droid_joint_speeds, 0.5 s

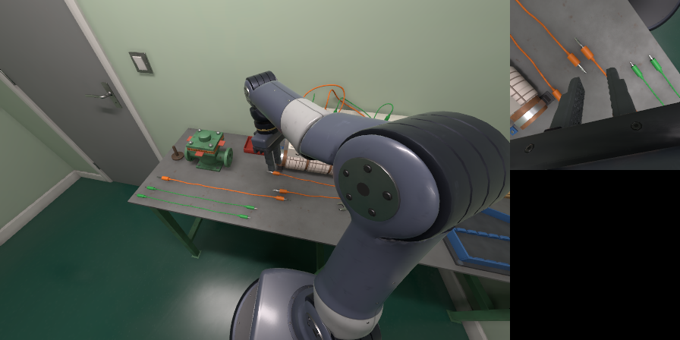R joints -33 21 73 -8 99 -33, 399 187 1063, -11 -24 -96, -92 40 1, 28. Torso joints 429. Base. Head 12 48. Camera 18 170 1453, 65 14 -74, 21 -98 0

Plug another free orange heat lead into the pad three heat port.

[-0.28, 0.35, 0.05, -0.36, -0.03, -0.17, 0.74, 0.000, 0.000, 0.000, 0.000, 0.00, 0.00]
